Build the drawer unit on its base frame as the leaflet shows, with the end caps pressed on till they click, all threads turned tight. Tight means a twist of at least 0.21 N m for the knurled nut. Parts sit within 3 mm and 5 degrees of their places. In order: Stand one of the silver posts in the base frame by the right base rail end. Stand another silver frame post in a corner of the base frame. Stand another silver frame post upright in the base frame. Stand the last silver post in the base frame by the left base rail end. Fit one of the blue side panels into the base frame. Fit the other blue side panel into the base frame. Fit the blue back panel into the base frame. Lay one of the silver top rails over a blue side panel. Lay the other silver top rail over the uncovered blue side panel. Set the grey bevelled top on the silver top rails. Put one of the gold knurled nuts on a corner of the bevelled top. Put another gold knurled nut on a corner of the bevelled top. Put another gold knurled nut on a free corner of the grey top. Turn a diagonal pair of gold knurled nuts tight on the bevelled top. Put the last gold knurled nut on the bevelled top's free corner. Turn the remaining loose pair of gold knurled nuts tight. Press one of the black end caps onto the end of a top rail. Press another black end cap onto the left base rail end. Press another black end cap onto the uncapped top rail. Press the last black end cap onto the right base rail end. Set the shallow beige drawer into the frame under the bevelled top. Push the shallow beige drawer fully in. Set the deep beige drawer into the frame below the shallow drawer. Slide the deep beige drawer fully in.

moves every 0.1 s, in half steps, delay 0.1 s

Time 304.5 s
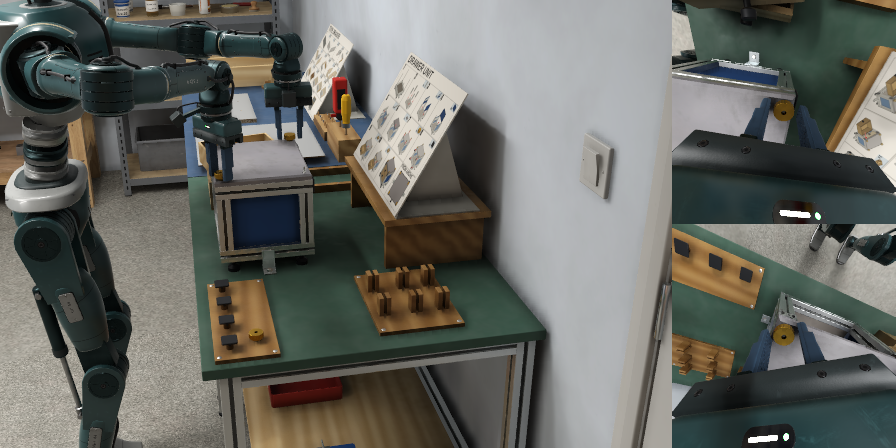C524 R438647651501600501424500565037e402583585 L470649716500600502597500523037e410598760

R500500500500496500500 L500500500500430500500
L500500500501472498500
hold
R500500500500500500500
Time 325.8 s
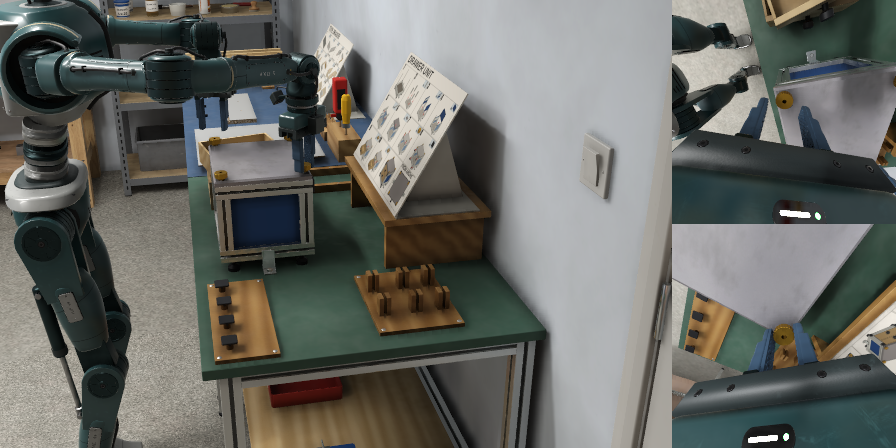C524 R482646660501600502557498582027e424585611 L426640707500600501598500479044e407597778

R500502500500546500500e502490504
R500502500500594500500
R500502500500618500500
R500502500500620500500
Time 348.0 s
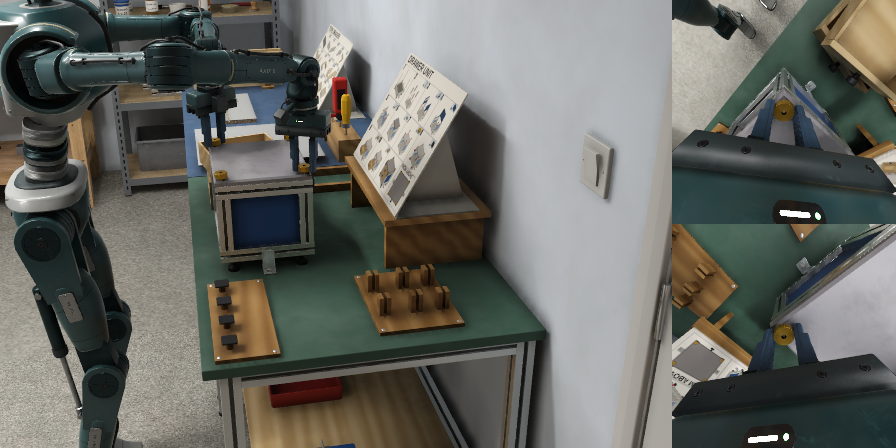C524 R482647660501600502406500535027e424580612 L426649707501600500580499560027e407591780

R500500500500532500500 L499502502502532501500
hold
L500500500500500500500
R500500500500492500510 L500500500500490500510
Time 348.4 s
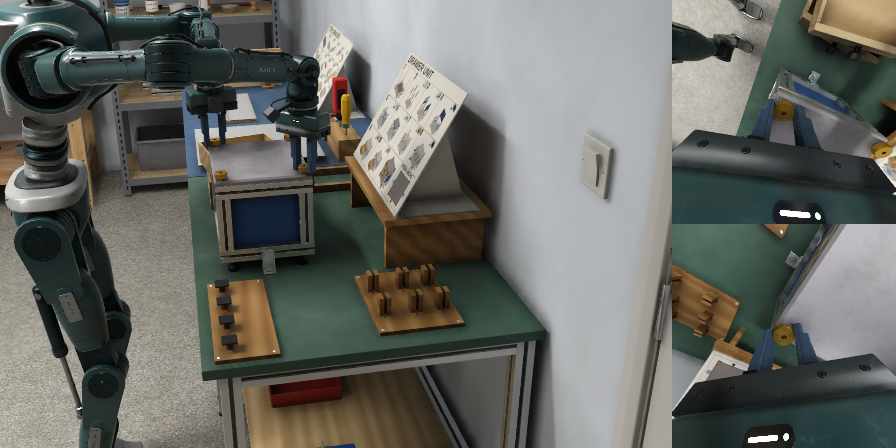C524 R482647660501600502417500556027e424579612 L426649707501600500592499540027e407591779

R500500500500454500500 L500500500500450500500e500498500
R500500500500412500500 L500500500500406500500
R500500500500388500500 L500500500500380500500
R500500500500384500500e502504501 L500500500500376500500
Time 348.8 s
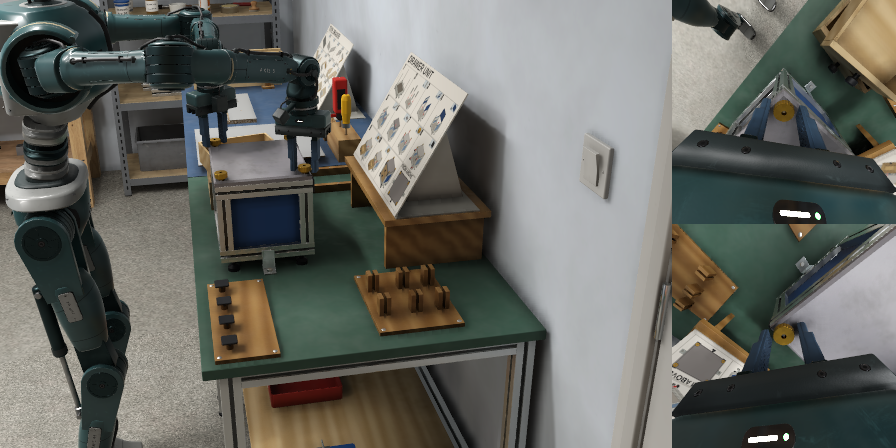C524 R482647660501600502402501518037e424579612 L426649707500600500566500575037e407591779

R500500500500382500500 L500500500500374500500e500500500
R500500500500384500500 L500500500500376500500
R498500499500384500500 L500500500501376498500
R500500500500382500500 L500500500501376498500
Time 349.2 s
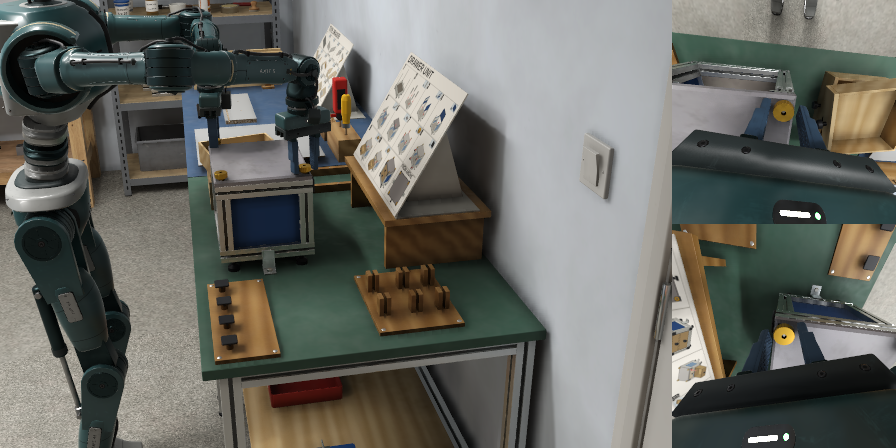C524 R482647660501600502420502440037e424580612 L426649707500600500483500599037e407592780

R500500500500382500500e502504501 L500500500500374500500
R500500500500384500500 L500500500500374500500
R500500500500384500500 L500500500500374500500
R500500500500384500500e500502500 L500500500500376500500e500502500
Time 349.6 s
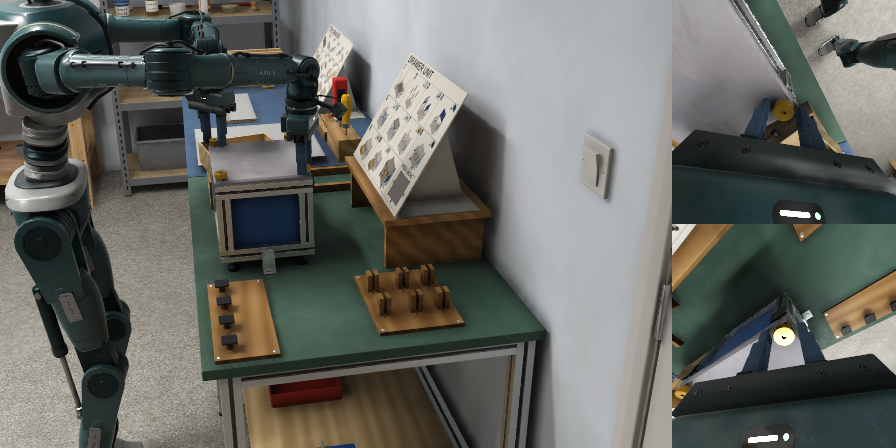C524 R482647660501600502492502400037e424582611 L426649707501600500412501548037e407594780

R500500500500384500500 L500500500500376500500
R500500500500384500500 L500500500500376500500
R500502500500382500500e502504501 L500500500500376500500
R500500500500382500500 L500500500500376500500
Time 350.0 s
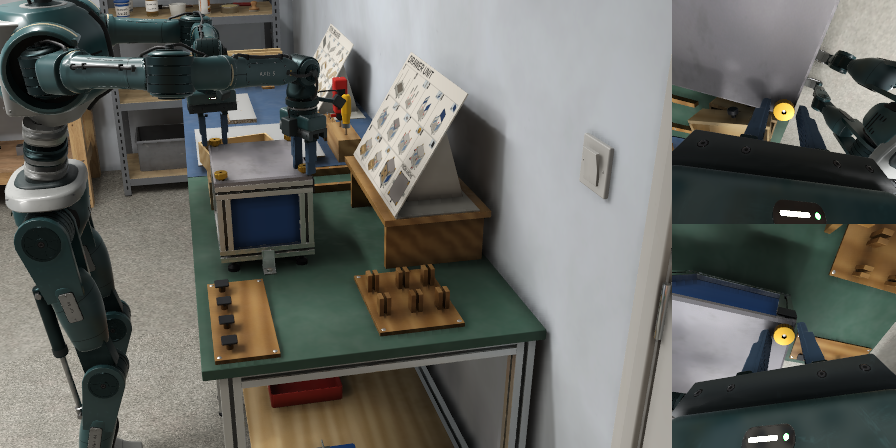C524 R482647660501600502568501427037e424583611 L426649707501600500407501462037e407595780

R500498500500382500500 L500500500500374500500
R500500500500384500500e500504500 L500500500500376500500
R500502500500384500500 L500500500500376500500
R502500501500384500500 L500500500500376500500
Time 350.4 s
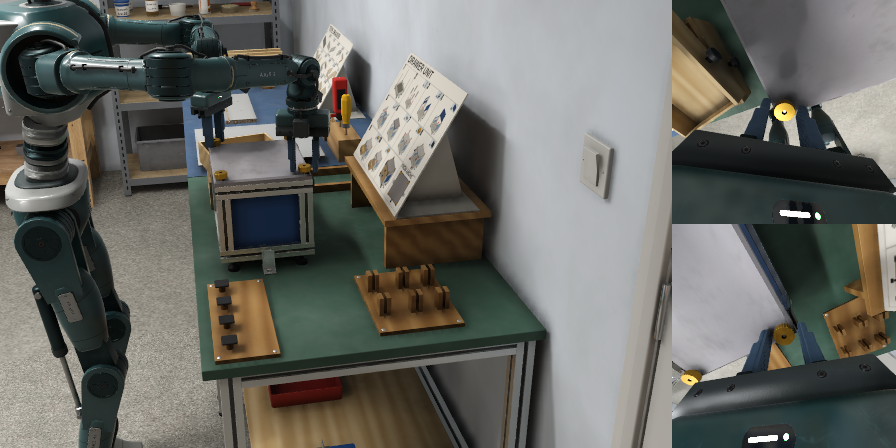C524 R482647660501600502600499501037e424584611 L426649707501600500471500404037e407597780

R500500500500384500500e500500500 L498500499500374500500e499506502
R500500500501384498500 L498500499501376498500
R500500500500384500500 L500500500501376498500
R500500500500382500500e500502500 L500500500500376500500
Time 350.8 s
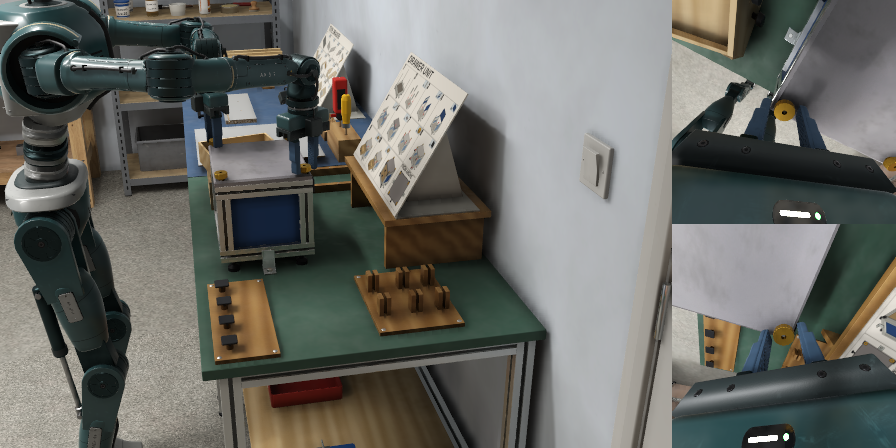C524 R482647660501600502566498575037e424584611 L426649707501600501556500417037e407599779

R502500501500384500500 L500500500500376500500
R500500500500384500500 L500500500500382500500
R498500499500384500500e502502501 L500500500500424500500
R500500500500390500500 L500502500500470500500
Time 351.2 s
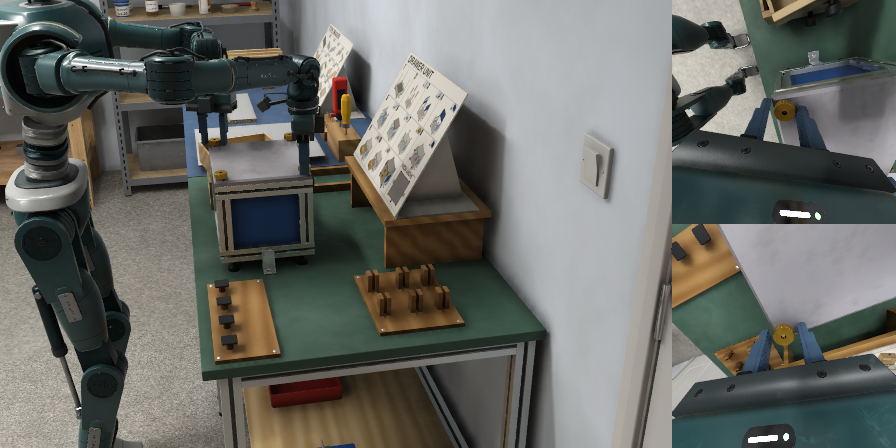C524 R482647660501600501489499599037e424585611 L426649707500600501599500487037e406602779

R500500500500430500500
R500500500500472500500 L500500500
hold
hold
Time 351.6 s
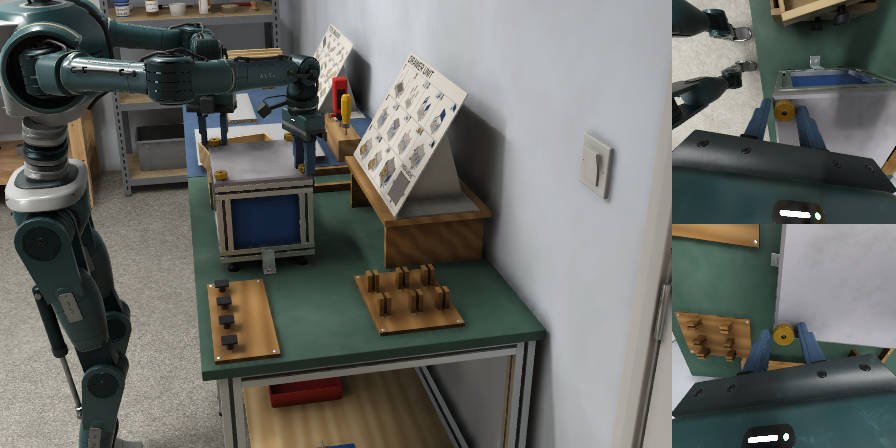C524 R482647660501600501449499586037e424585611 L426649707500600501600500493037e406602779

R500500500500546500482 L500500500500550500482e502488501
R500500500500592500500 L500500500500598500500
R500500500500614500500e498496499 L500500500500622500500
R500500500500616500500 L497500501499624502500
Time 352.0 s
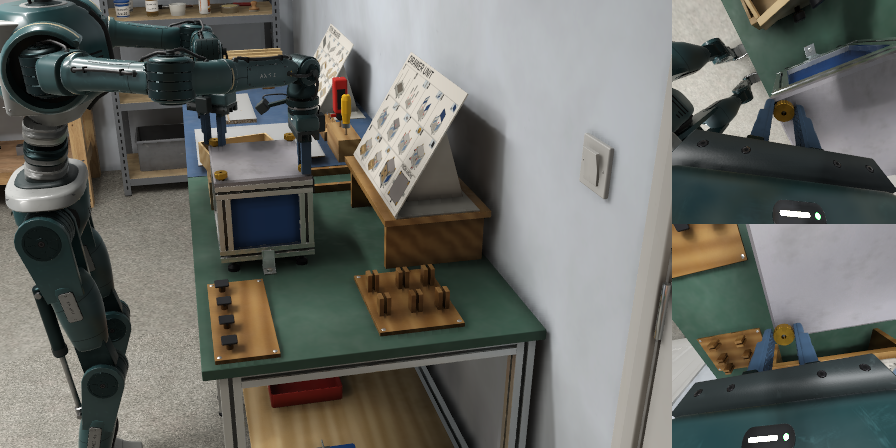C524 R482647660501600501488499599028e424585611 L426649707501600501587499451027e407601779

R500500500500618500500e498494499 L497500501499626502500
R500500500500612500500 L499498502500620500500
R500500500500586500490 L499498502500592500500e502484501
R500500500500558500500 L499498502500562500500
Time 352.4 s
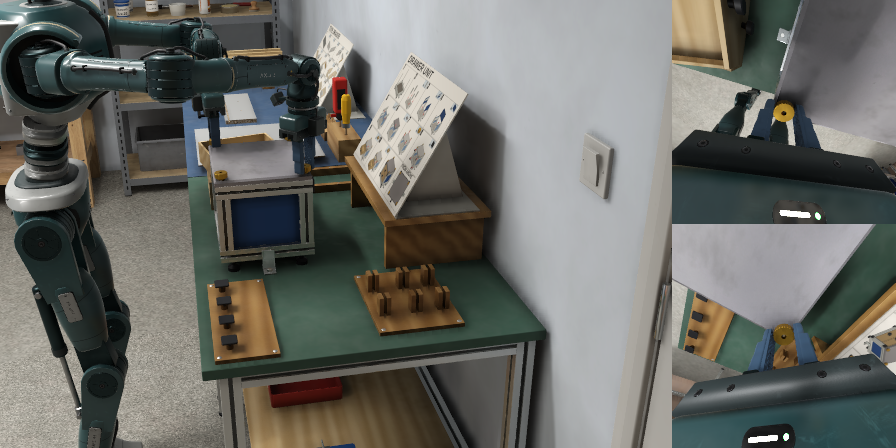C524 R482647660500600502563498578027e424585611 L426649707501600500519500402027e407599779

R500500500500542500500 L499498502500544500500
R500500500500538500500 L499498502500542500500
R500500500500538500500e498494499 L499498502500542500500
R500500500500544500500 L499498502500546500500
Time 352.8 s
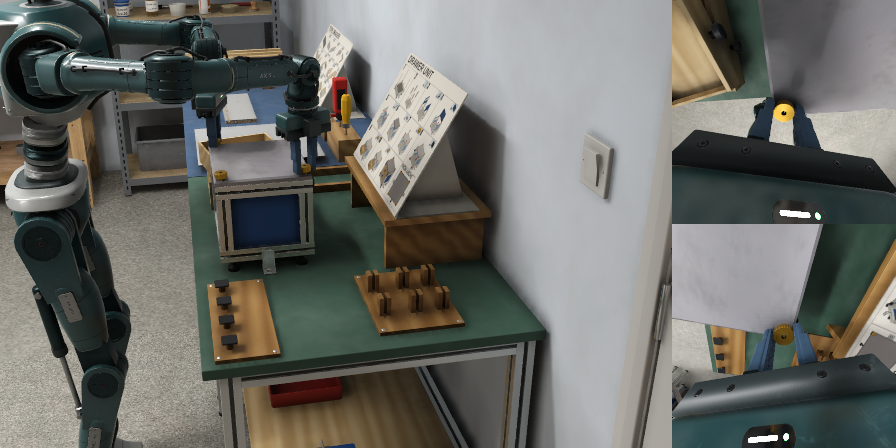C524 R482647660501600502584499554027e424585611 L426649707501600500486500401027e407597780

R500500500500570500500 L499498502500572500500
R500500500500598500500e498494499 L499498502502604501500
R500500500500612500500 L499498502502620501500
R500500500500616500500 L499500502500624500500e501486503
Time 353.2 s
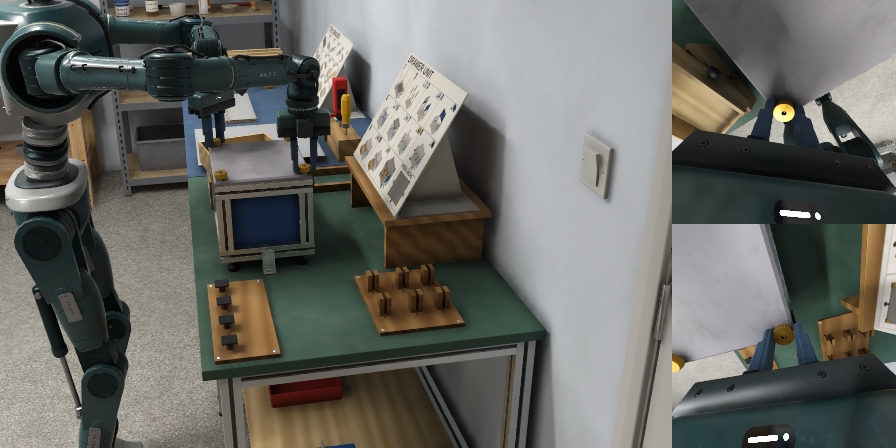C524 R482647660501600502600499502027e424584611 L426649707501600500433500426027e407596780

R500502500500616500500 L499500502500624500500
R500502500500612500500 L499500502502620501500
R500502500500586500500e502492504 L499500502502592501500
R500500500500558500500 L501500503500562500500
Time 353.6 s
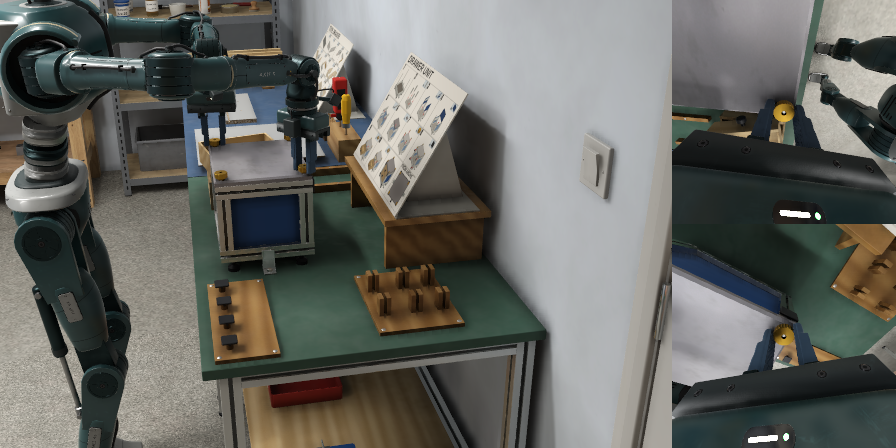C524 R482647660501600502571501430027e424584611 L426649707501600500400501501027e407595780

R500500500500542500500 L501500503500546500500
R500500500500538500500 L501500503500542500500
R500500500500538500500 L501500503500540500500
R500502500500544500500 L501500503500546500500e501490498
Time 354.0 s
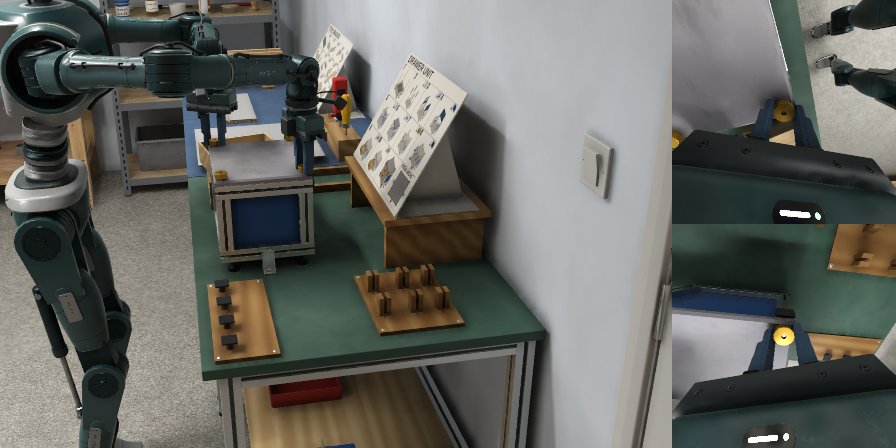C524 R482647660501600502546501411027e424582611 L426649707501600499406501534027e407595780

R500502500499570502500 L501500503501574498500
R500500500500484500500 L500500500500482500500
hold
hold
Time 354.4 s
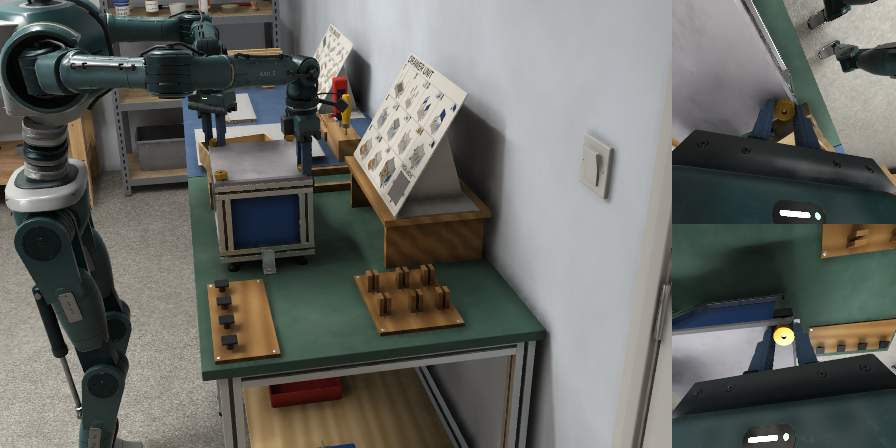C524 R482647660501600502540501408027e424583611 L426649707501600500409501541026e407594780

hold
hold
L498500496499544502500
L498500496499586502500
L498500496499608502500
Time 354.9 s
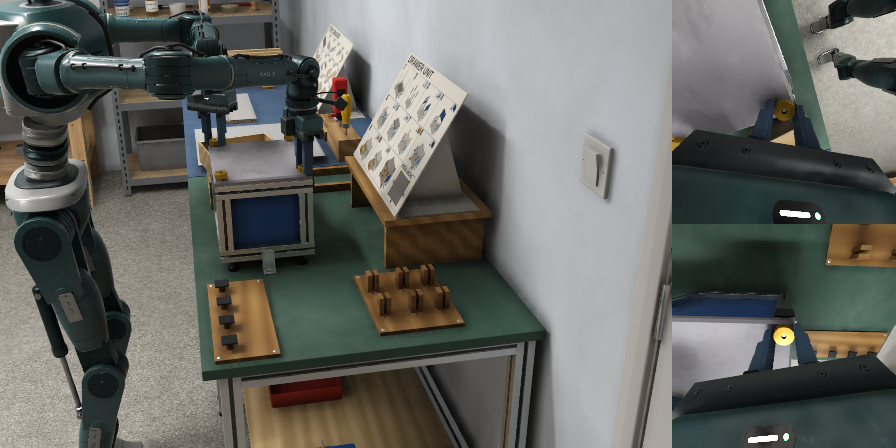C524 R482647660501600502542501409026e424583611 L427649707501600500412501547026e407594780

L498500496500606500500
R500500500500500500500 L500500500500466500500
hold
hold
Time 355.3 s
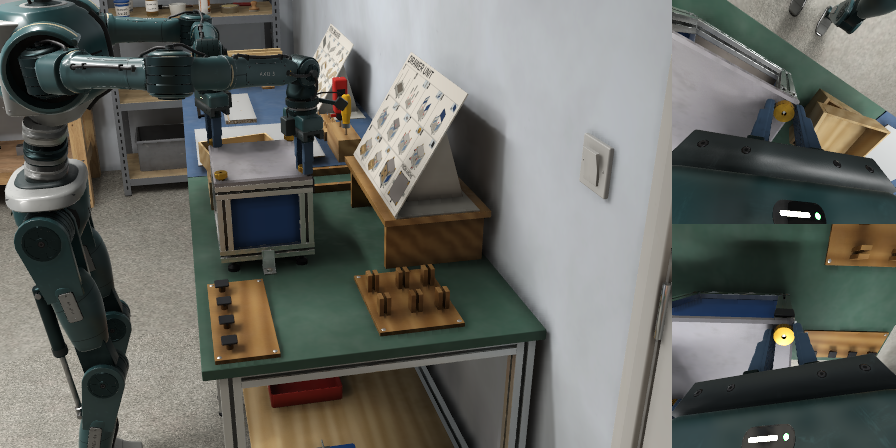C524 R482647660501600502542501409026e424583611 L426649707500600500442501582027e407594780

hold
hold
R500500500500522500500 L503500502501520498500
R500498500500544500500 L502500504501542498500e501490498
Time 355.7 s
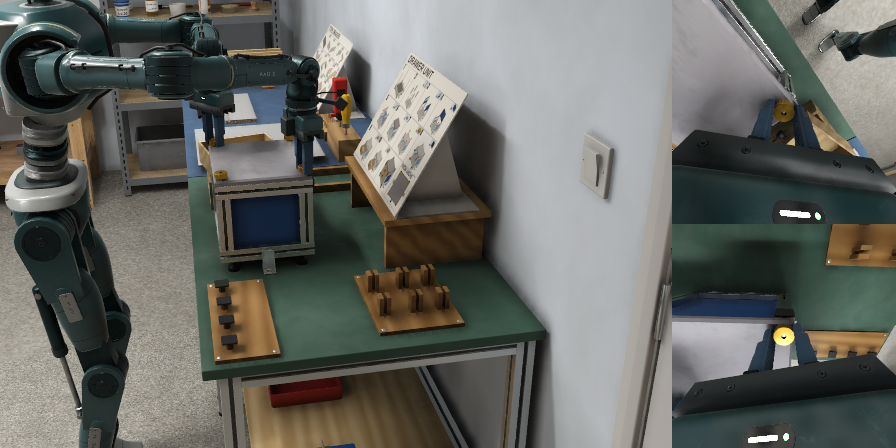C524 R482647660501600502542501409026e424583611 L426649707500600499425501566026e407595780

R500498500500556500500 L503500502501556498500
R500498500500556500500 L503500502501560498500
R500498500500556500500 L503500502501560498500
R500498500500554500500 L502500501500556500500
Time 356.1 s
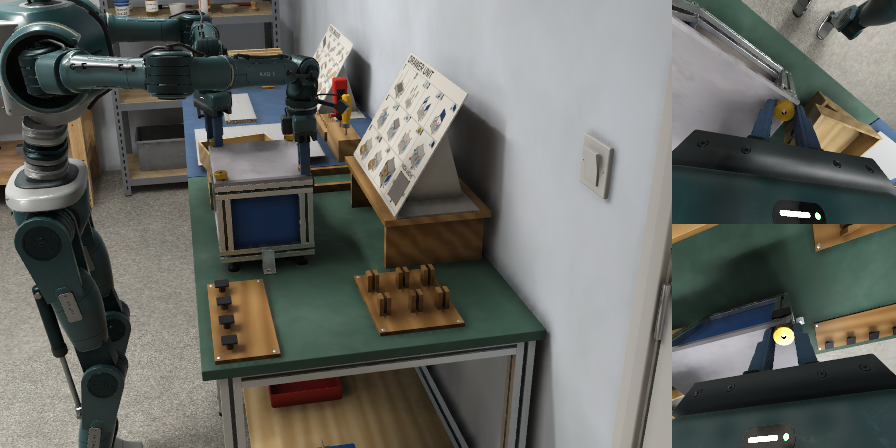C524 R482647660501600502509502400027e424583611 L427649707501600500450501586027e407594780

R500498500500536500500 L500500500500536500500
R500498500500516500500
L497500501502504501500
hold
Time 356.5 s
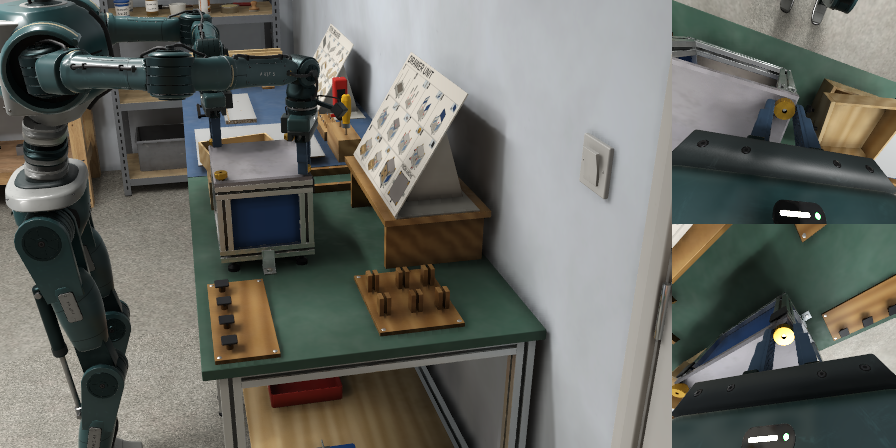C524 R482647660501600502485502401027e424583611 L427649707501600500474501596027e407594780

hold
L497498501500500500500
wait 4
L497498501499514502500
L494498501499528502500
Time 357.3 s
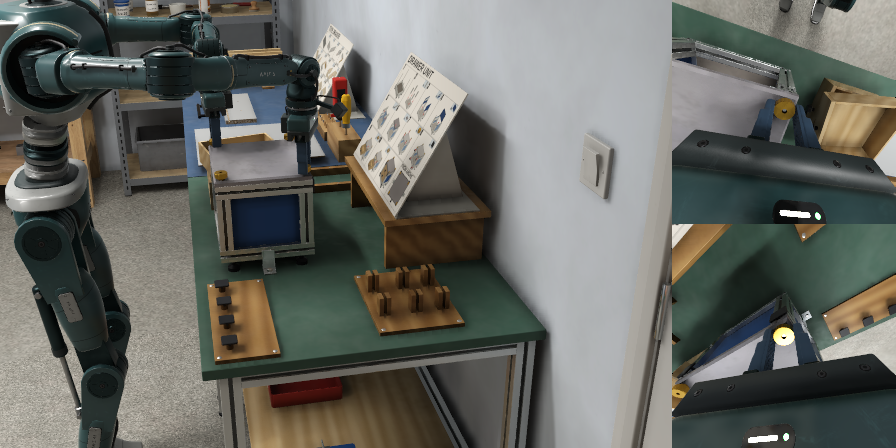C524 R482647660501600502485502401027e424583611 L427649707501600500475500597027e407593780

L494498501502536501500
L496498502502536501500
L499498502500526500500
L499498502
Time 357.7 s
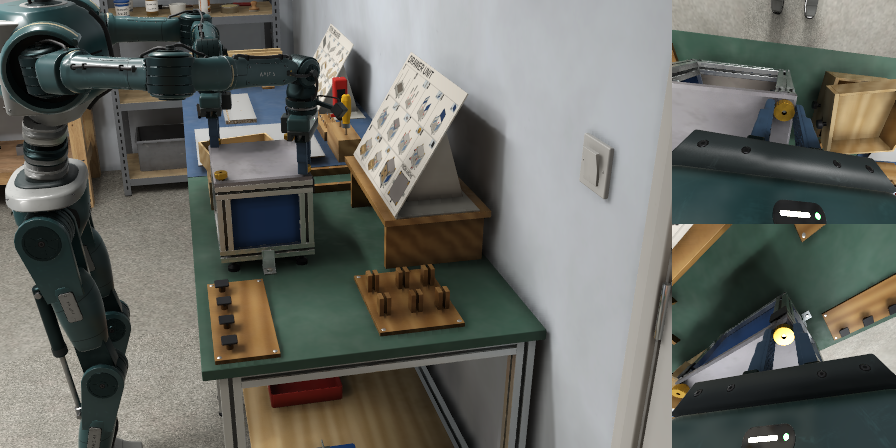C524 R482647660501600502485502401027e424583611 L426649707501600500495500600027e407594780

hold
L499498502502502501490
Le501492498
hold
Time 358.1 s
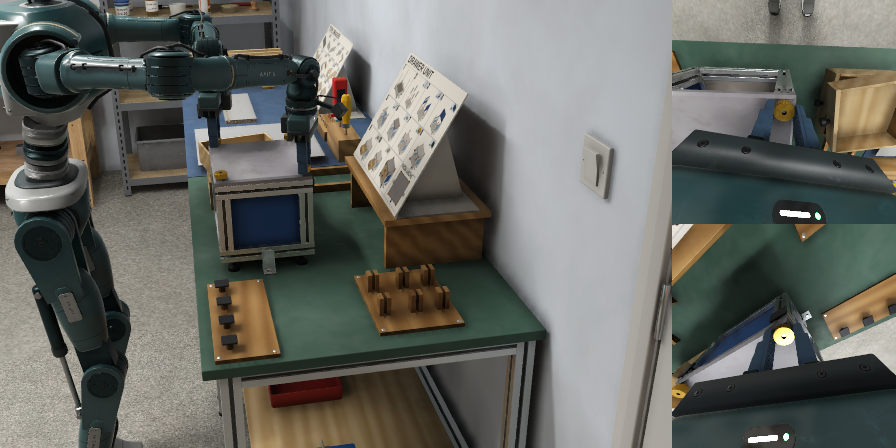C524 R482647660501600502485502401027e424583611 L426649707500600500500500600027e407594780

L499498502500502500500
hold
R500498500500502500513 L499498502500502500511
hold
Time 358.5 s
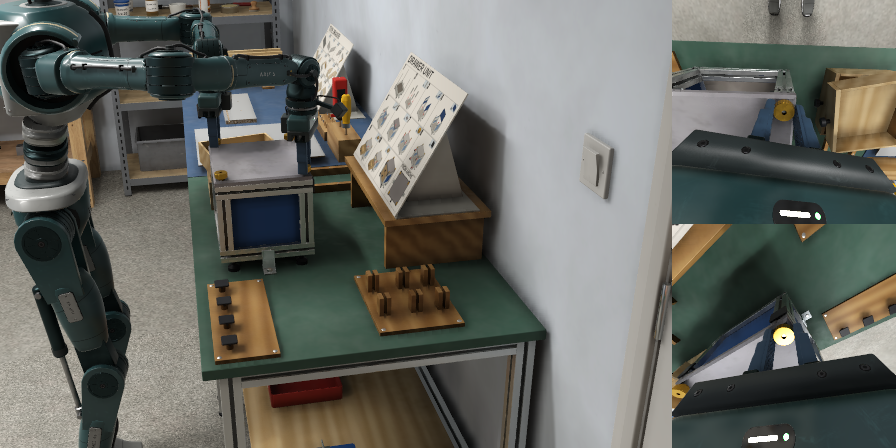C524 R482647660501600502485502401027e424583611 L426649707500600500500500600026e407593780

hold
hold
R500496500 L500498500
R498480499e497484498 L499480502500498500500
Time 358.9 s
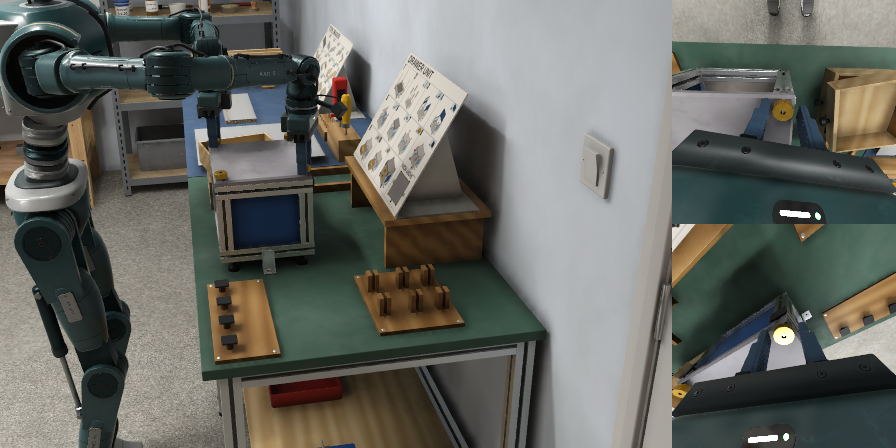C524 R482647660501600502484502401040e424583611 L426649707500600500501500600037e407593780

R496462491500498500500 L498460506498492499500
R485464460500496500500 L492456531493472496500
R474476425500492500500 L485466557488448493500
R463490397500490500500 L480476580486430489500
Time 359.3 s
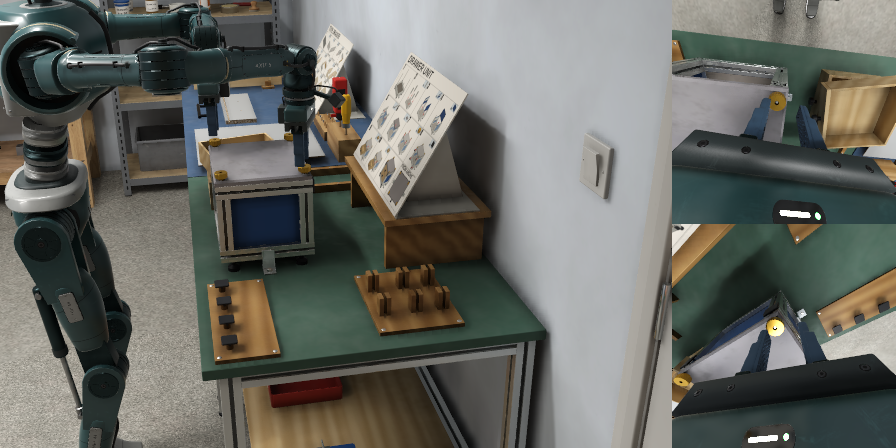C524 R480641654501600502486502401040e422580608 L425642711503600497487503599037e406590783

R460496387500490500500 L476480591484422488500
R459500385500490500500e433506422 L475480596481418488500
R459500385500490500500e430504430 L475482596479418492500
R459504382500490500500 L477482597476418492500
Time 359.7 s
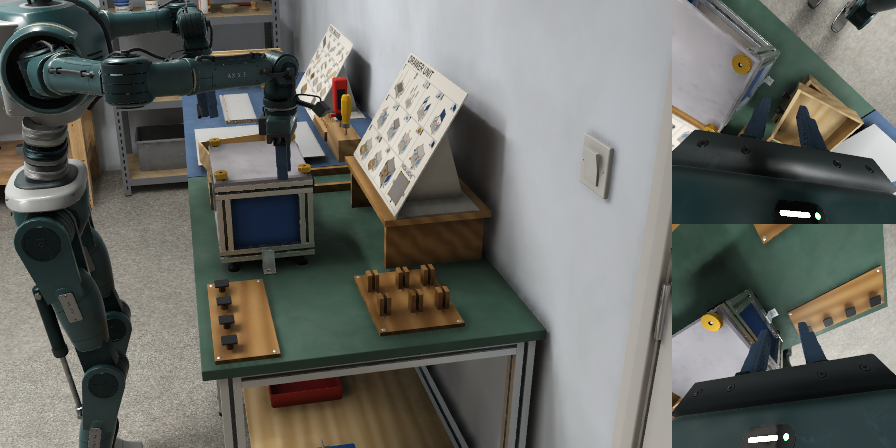C524 R472640631502600502493502400040e409581591 L421637730516598489438519576037e394590805

R459514385499490502500 L475482596474420493500
R463540394499490502500 L475480596470420495500e373500585
R467566406500490500500 L475480596467422496500
R470580413500490500500 L479480598466422498500
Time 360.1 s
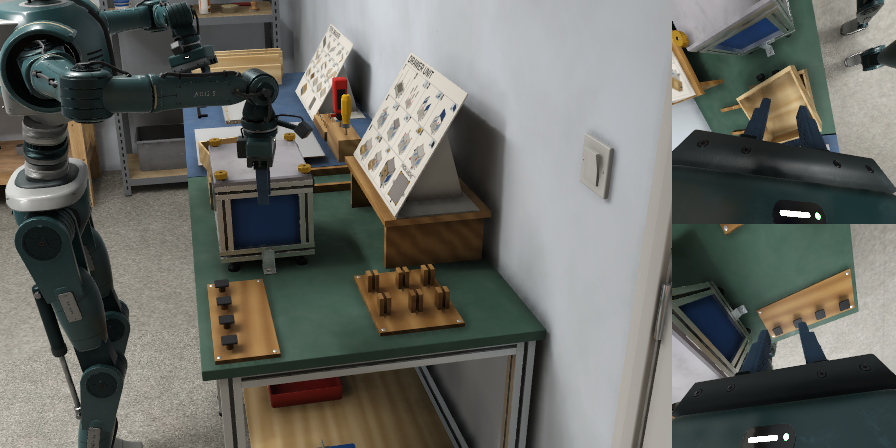C524 R464645608502600502501502400040e395584580 L416633750529594481409533525037e371591825

R469584414498490499500 L477482597462424500500
R471584415498490499500 L477480597460426500500
R471584415500490500500 L474480597458428502500e337486508
R472584414500490500500 L475480596455428505500e344484492
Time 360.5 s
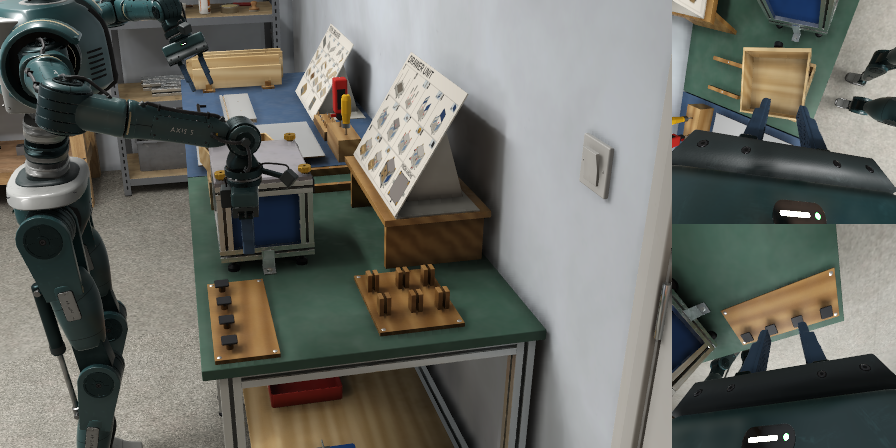C524 R457663590502600501508501400040e386588575 L411629771541588475412532465037e338589836

R471582415500490500500 L476478594453432503500e357484479
R474576422498490499500 L481480587457438504500
R477568431498492499500 L482484574463448503500
R484552447500494500500 L486490555473462502500
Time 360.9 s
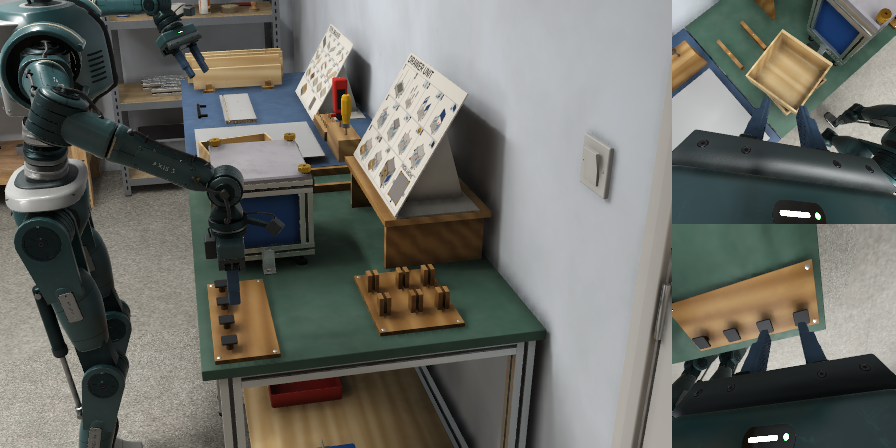C524 R451680573502600501515500401040e383591574 L406625790552580471439511422037e309586832

R489534465500496500500 L491492537483474501500
R495516482 L495498518492486502500
hold
R500500500
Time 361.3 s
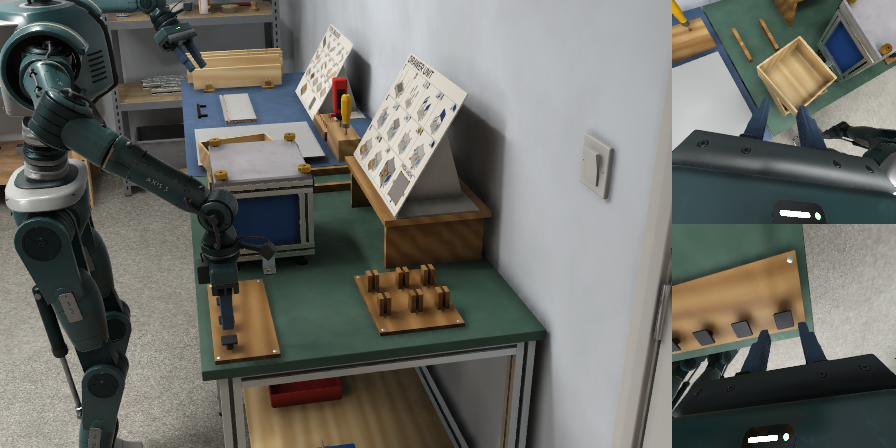C524 R449686566502600501518500402040e384593574 L404624796556577471452501412037e300585828

hold
L500500500
hold
R502500501
R502502501
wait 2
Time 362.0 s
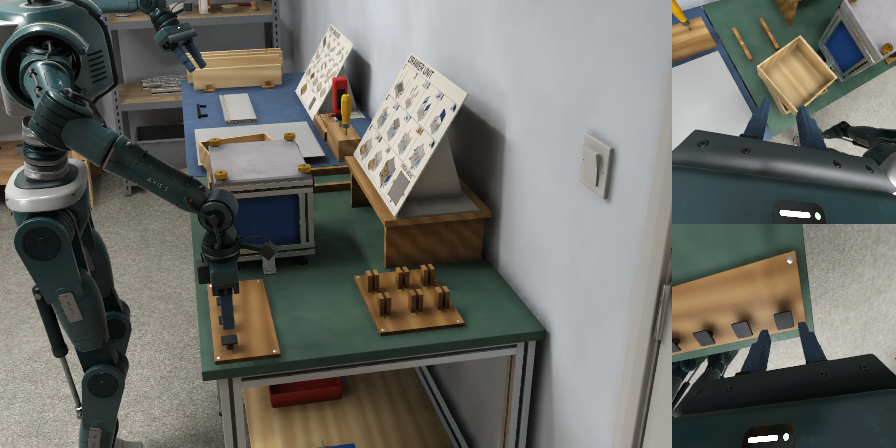C524 R450686566502600501517500402040e384593574 L404624796556577471452502412037e300585829

hold
R500520500
R498540499500498500500
R497550501
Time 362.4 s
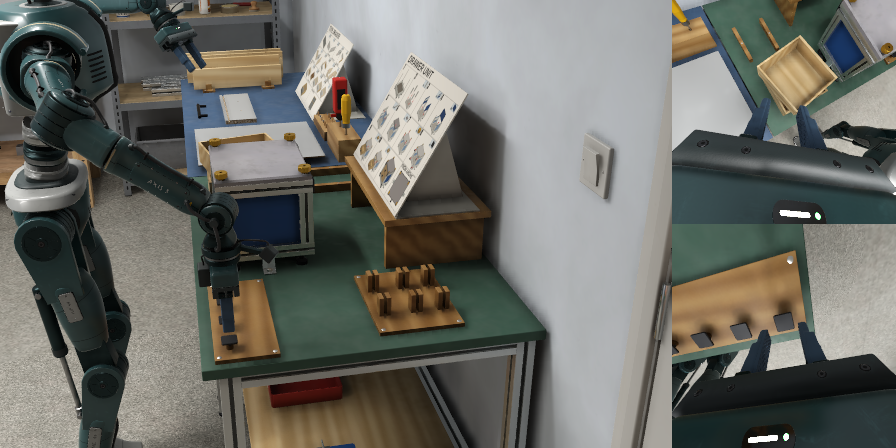C524 R449689566502600501517500402040e385594574 L404624796556577471452502412037e300585829

R500542500e528510513
R500526500
hold
L500500500
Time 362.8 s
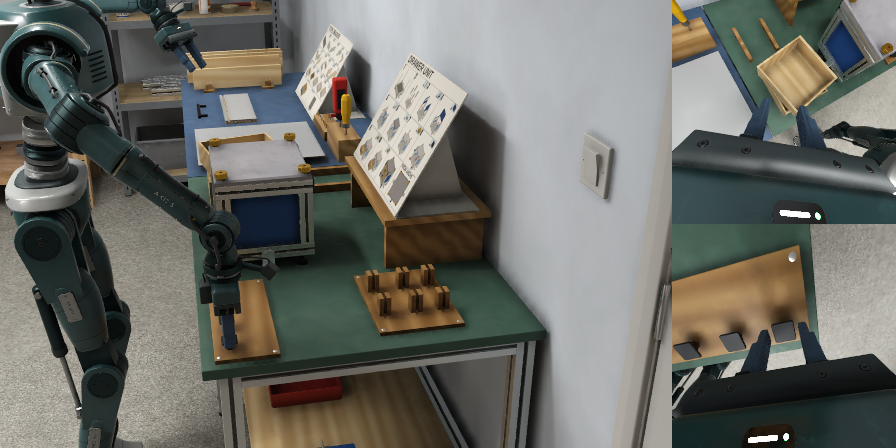C524 R449696566502600501518500402040e389596577 L404624796556577471452502412037e300585829

hold
R500500500500500500460
hold
hold
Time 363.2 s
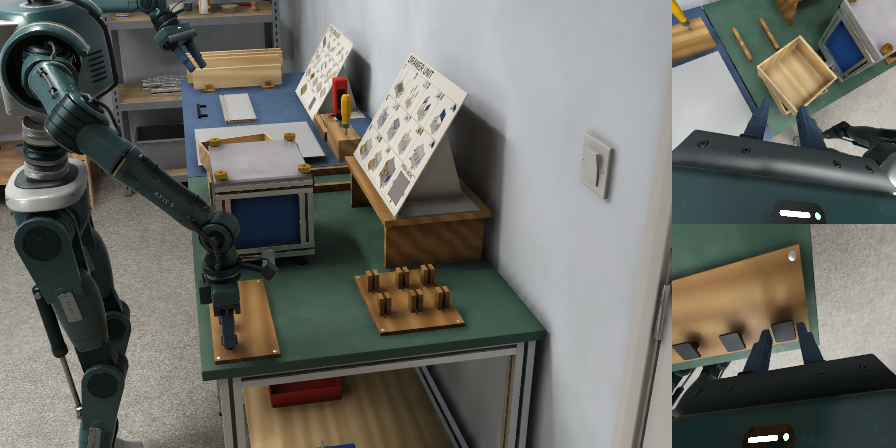C524 R449696566502600501518500402031e389596577 L404624796556577471452502412037e300585829

hold
R500496500
R498478506
R495460516
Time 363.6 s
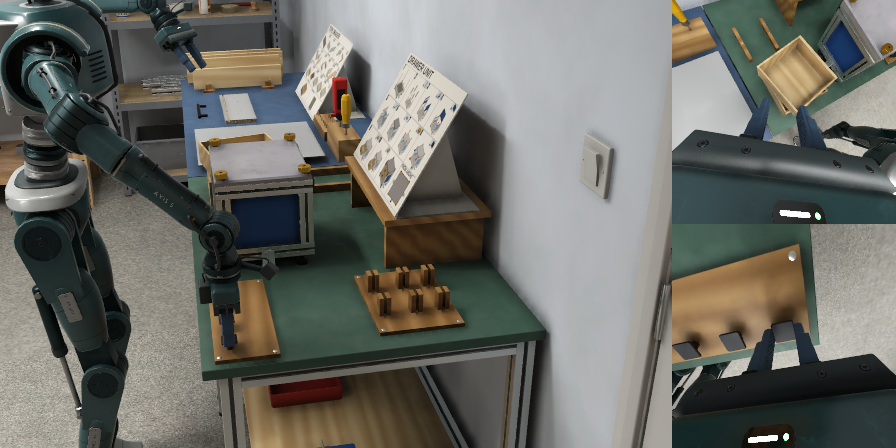C524 R449696566502600501518500402029e389596577 L404624796556577471452502412037e300585829

R481452549
R469454580
R460458605
R457460613
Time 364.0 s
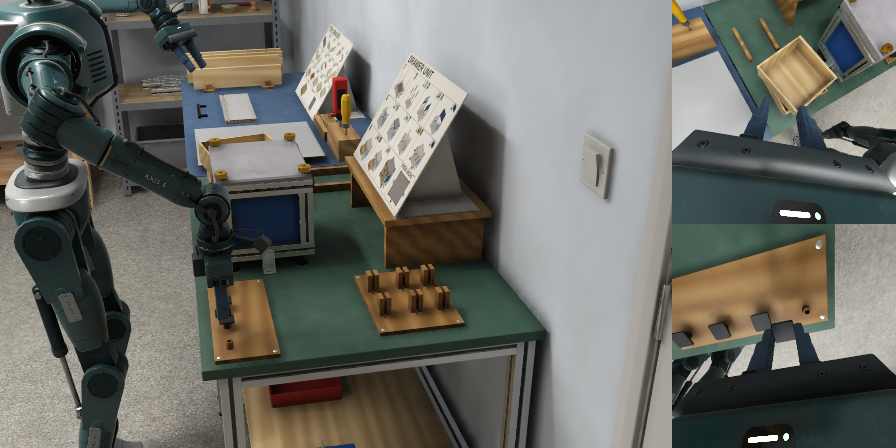C524 R445686578503600500518500402029e381592573 L404624796556577471452502412037e300585829

R457462617503500492500
R460462616505500482500
R467464609509500459500
R477464601514500440500e411500487
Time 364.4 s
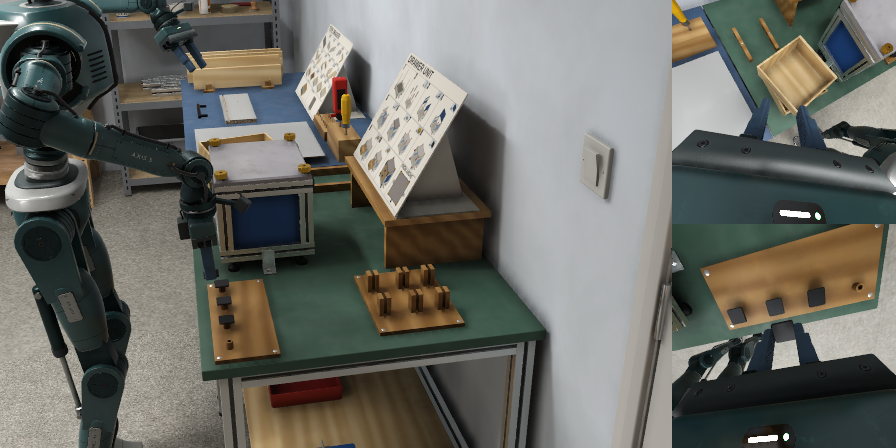C524 R437678602512599501518499402029e372591570 L404624796556577471452502412037e300585829

R483466586515500434500e414504491 Le499510502
R489470571514500440500e431506497 Le499506502
R493474560512498446500e445512501
R495478549510498454500e453524503 Le498492499
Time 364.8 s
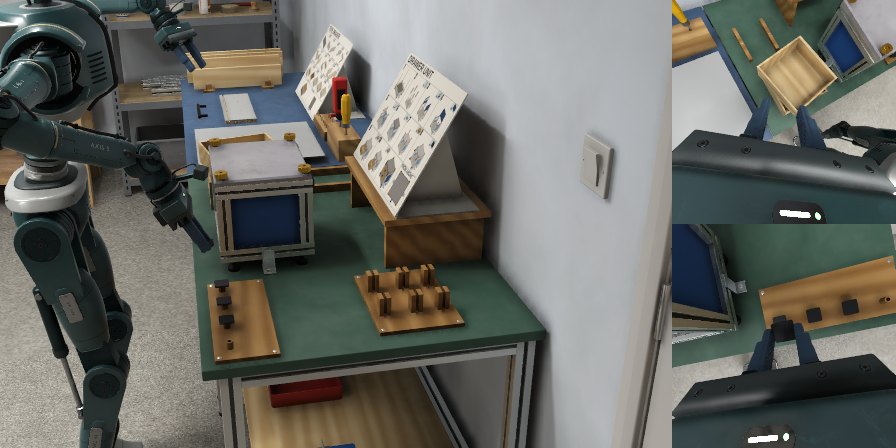C524 R433671618553584510518500402029e355591568 L404624796556577471452502412037e300586829

R494482539509498463500
R496482533507500467500
R494486529506500468500
R494484529506500468500
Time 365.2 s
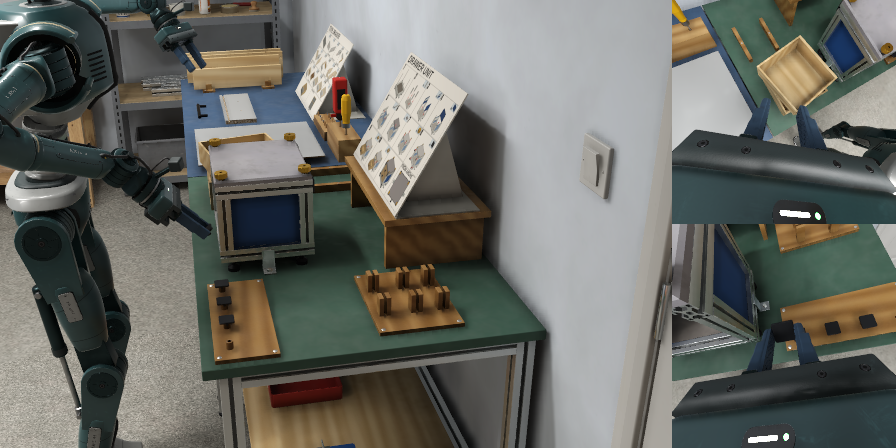C524 R432668626573566514519500402029e347597569 L404624796556577471452502412037e300585829

R491484532504500467500
R493478541506500461500
R493472548510500454500
R490468550512498451500
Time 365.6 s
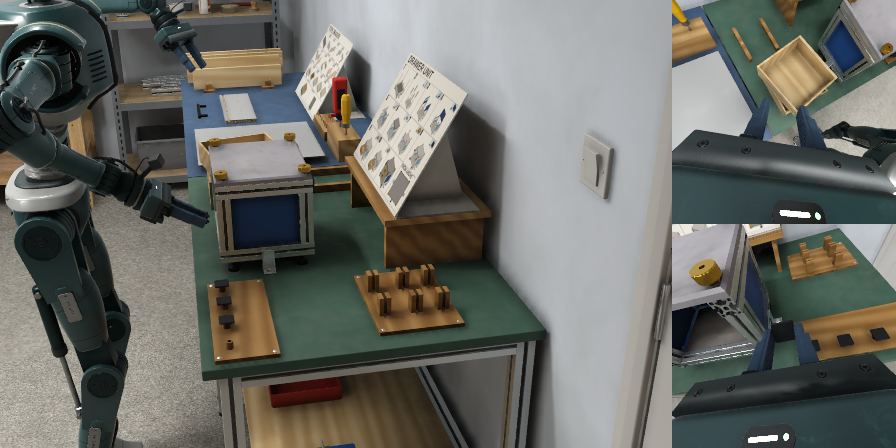C524 R430664634587546516519499402029e361592569 L404624796556577471452502412037e300585829

R488466554511498448500e629560546
R485464557513500442500e610588555
R496470552512502451500e569588548
R512480534508502469500e530556531
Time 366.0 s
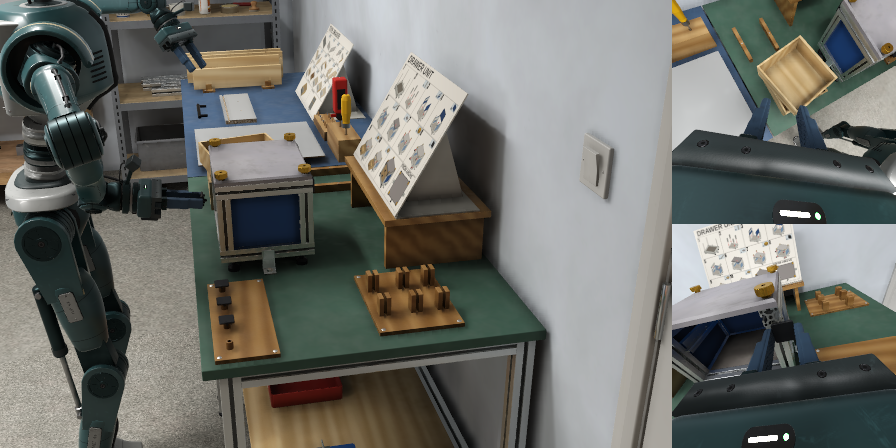C524 R427658646598509520520500402029e387603577 L404624796556577471452502412037e300585829

R518490516502500485500e509522513
R510496506500500496500
hold
hold
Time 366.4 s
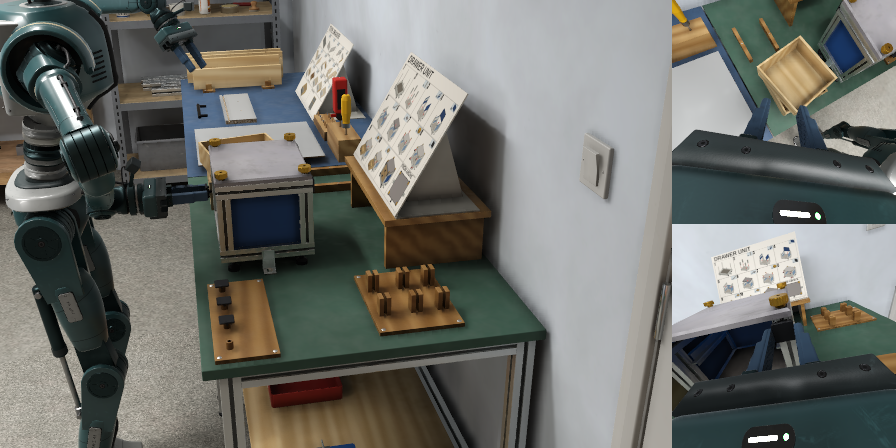C524 R430656649598499519519500402029e391610581 L404624796556577471452502412037e300585829

hold
hold
hold
R499502497
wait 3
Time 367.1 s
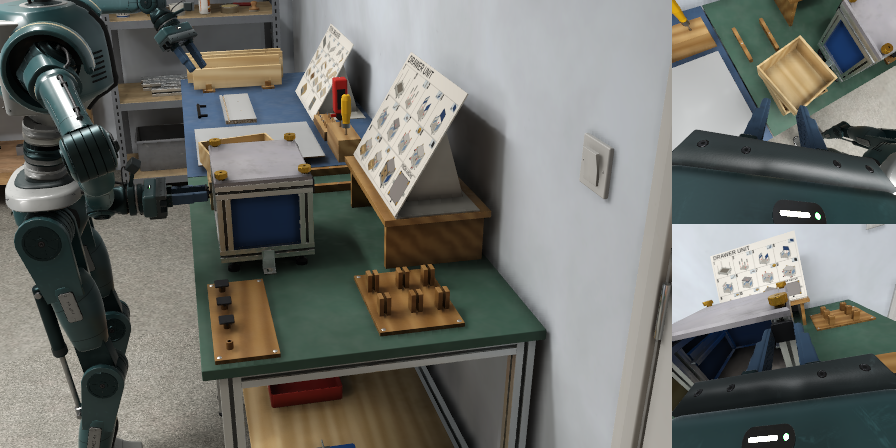C524 R430656649598499519519500402029e391610581 L404624796556577471452502412037e300585829

R502500501
R504500500
R508500503e495502497
R509500501e490504496
R509500501e490502496
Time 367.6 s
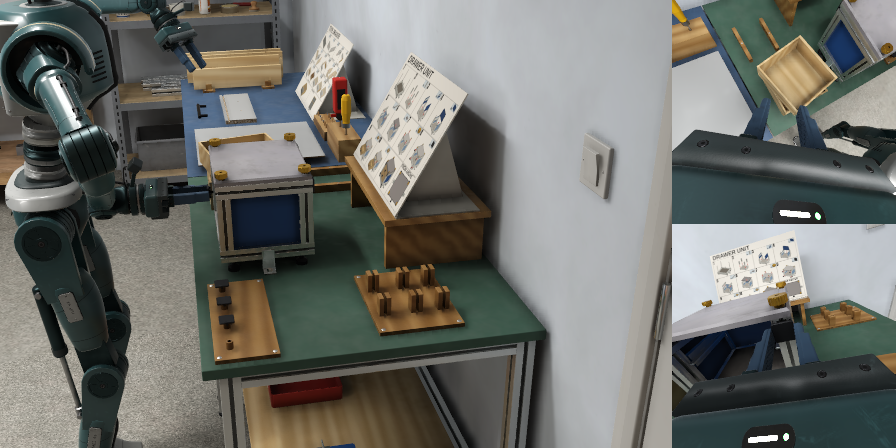C524 R431656649598499519519500402029e391610581 L404624796556577471452502412037e300585829

R509500501e494502498
R508500503e494502498
R511500502e494504498
R512500500e496502500
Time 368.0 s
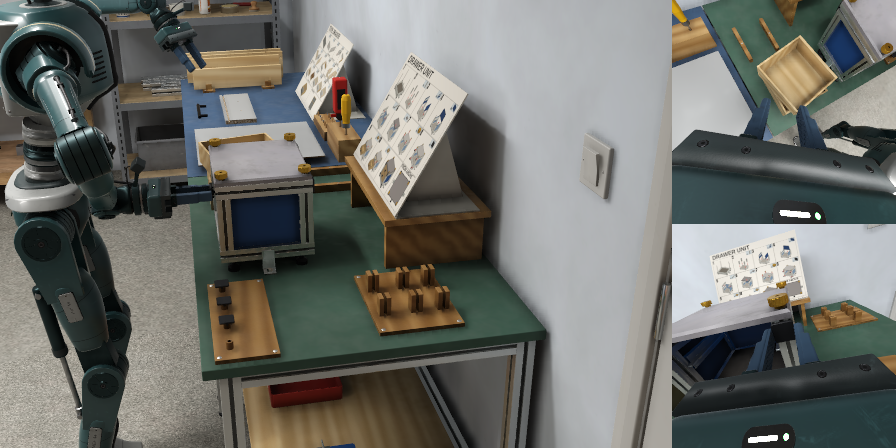C524 R432656649598499519519500402029e389611580 L404624796556577471452502412037e300585829

Re497502501
hold
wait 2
R506500499
R512500500
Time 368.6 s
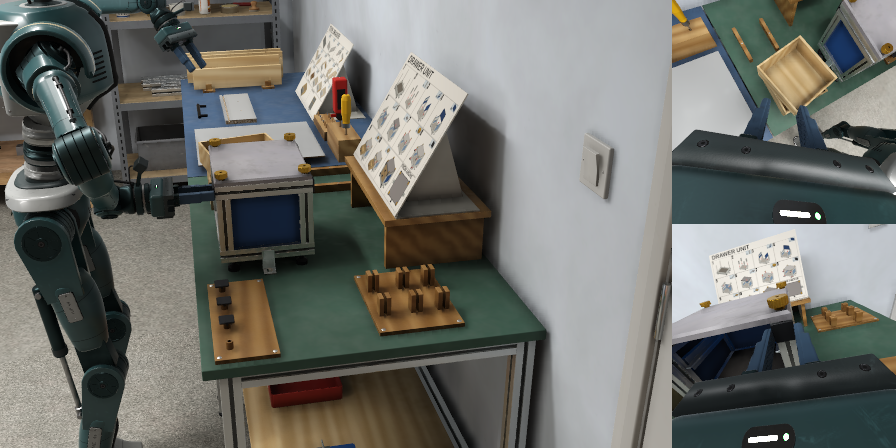C524 R433656650598499519519500402029e389611580 L404624796556577471452502412037e300585829

R516500501
R519500503
R522500502
hold
